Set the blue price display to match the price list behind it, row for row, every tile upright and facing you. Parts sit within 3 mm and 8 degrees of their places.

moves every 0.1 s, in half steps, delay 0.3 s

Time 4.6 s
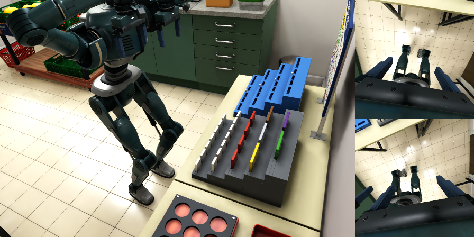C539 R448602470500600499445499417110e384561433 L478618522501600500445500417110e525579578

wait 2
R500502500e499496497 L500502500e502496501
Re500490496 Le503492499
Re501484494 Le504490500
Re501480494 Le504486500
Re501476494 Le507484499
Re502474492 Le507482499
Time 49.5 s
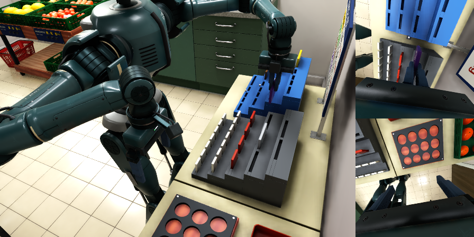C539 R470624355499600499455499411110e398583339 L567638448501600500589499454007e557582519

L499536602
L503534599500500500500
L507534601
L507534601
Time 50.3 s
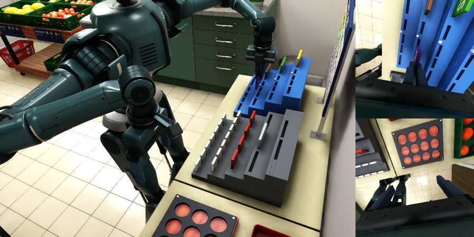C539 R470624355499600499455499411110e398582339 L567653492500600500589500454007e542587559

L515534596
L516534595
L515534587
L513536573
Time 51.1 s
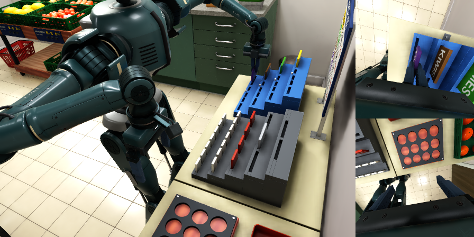C539 R470624355500600499455499411110e398582339 L573669532500600499589500454007e521587578

hold
hold
L500510500
L500522500
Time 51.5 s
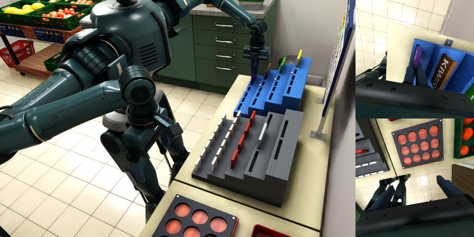C539 R470624355499600499455499411110e398582339 L573673534500600499589500454007e521587578

L499530502
L500530500
L500518500
hold
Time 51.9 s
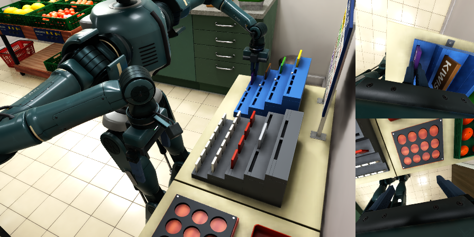C539 R470624355499600499455499411110e398582339 L573676534500600499589500454007e522587578

hold
L500500500498498499515
hold
L500500500500500500500
hold
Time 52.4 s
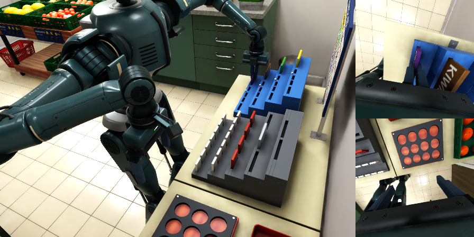C539 R470624355499600499455499411110e398582339 L573679534500600499589500454007e523588577

L500498500
L500482500
L499462497
L494444486
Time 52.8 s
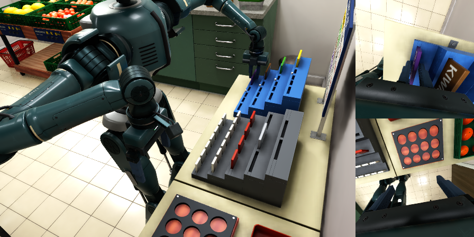C539 R470624355499600499455499411110e398582339 L573679534500600499589499455022e523588577

L486434469
L475442441
L463458415
L460476405
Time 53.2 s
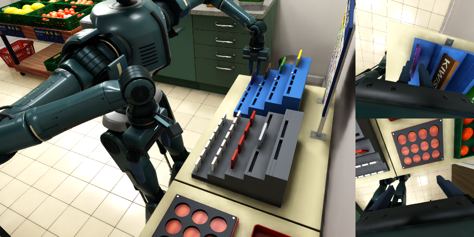C539 R470624355499600499455499411110e398582339 L573672533500600499589499455022e521587578

L457486401e547504467
L456494403e554502457
L459494402
L457494401
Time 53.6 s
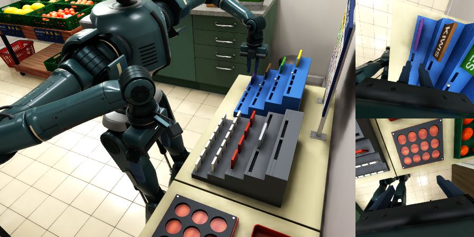C539 R470624355499600499455499411110e398582339 L566662516501600499589499455022e524587576

L455494400499500502500
L457494401
L457494401e556510416
L457494401e553506405
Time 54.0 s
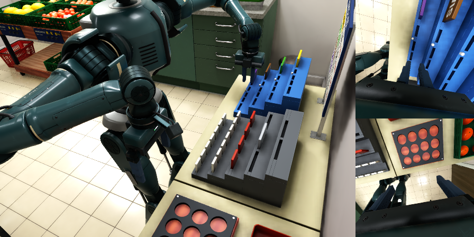C539 R470624355499600499455499411110e398582339 L556660495501600499589499455022e537588565

L455494400e547506398
L458494404
L458494404
L455496400
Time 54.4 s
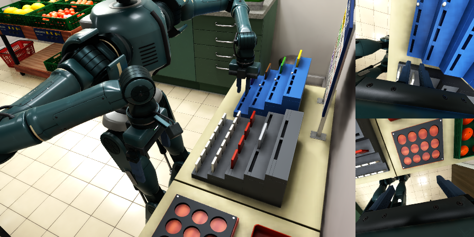C539 R470624355499600499455499411110e398582339 L547659473500600500589500455022e549591547

L457502401502500501500
L459518407
L463536420
L475554446497502501500
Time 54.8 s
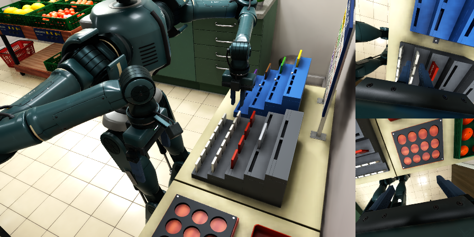C539 R470624355499600499455499411110e398582339 L538658452500600500589499455022e556593523

L488562474
L497554492
L501538498
L500520500
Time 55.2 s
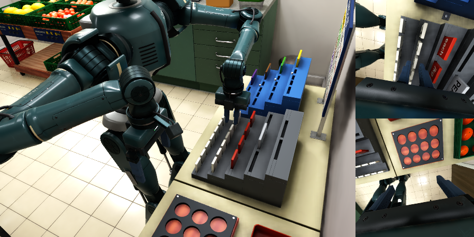C539 R470624355499600499455499411110e398582339 L530665434500600501589500454022e555599504

hold
hold
L504500502500500500496
L505500503500500500478
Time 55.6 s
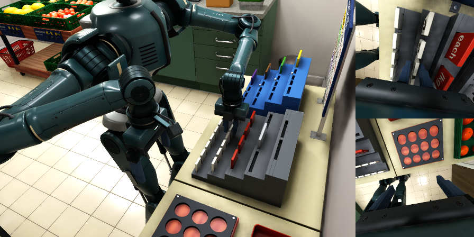C539 R470624355499600499455499411110e398582339 L530674433500600500589500454022e554604502

hold
hold
L500500500
L500498500
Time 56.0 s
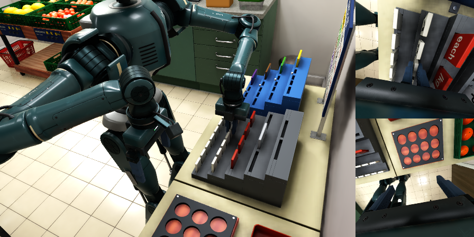C539 R470624355499600499455499411110e398582339 L531674434500600500589500454008e554604503

L500482500e504484497
L500462500
L502438501
L505420504
L511404510
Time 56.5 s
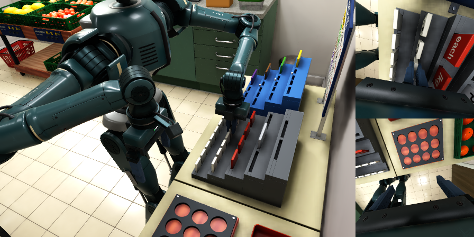C539 R470624355499600499455499411110e398582339 L531673433500600500589500454007e555602503

L517400515
L527400522
L537406529
L550418540
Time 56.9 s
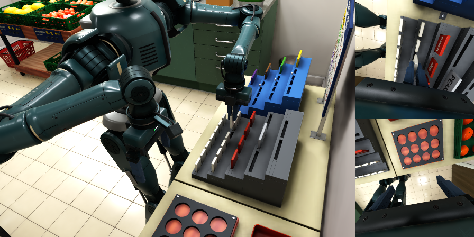C539 R470624355499600499455499411110e398582339 L532656434500600499589500454007e556594505

L560432549
L572448557
L580466563
L581484566
